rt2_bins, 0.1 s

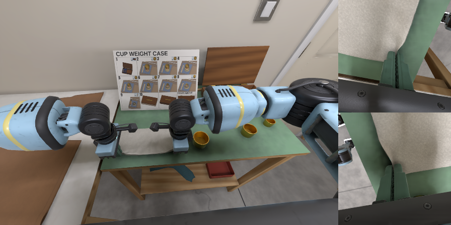R 416 -59 22, 1 0 -100, 100 -1 1, 2. L 418 177 23, 0 0 -100, -100 -1 0, 2. Base. Camera 188 -7 484, 68 -6 -73, -8 -100 0

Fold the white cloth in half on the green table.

0 128 128 128 128 128 128 197 128 128 128 128 128 128 197 128 128 128
